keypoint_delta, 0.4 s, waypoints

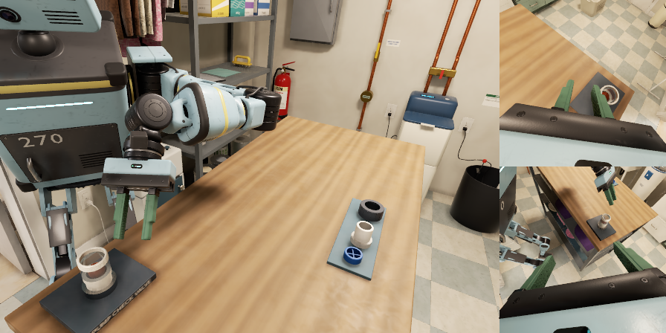R -561 217 364, 72 64 27, 56 -31 -76, 110. L -176 344 374, 0 71 -71, -100 1 0, 34. Base. Camera 1328, 2 49 87, 100 -5 0

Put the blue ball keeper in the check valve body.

R500501500 L562502512553497489549496520 B500500500
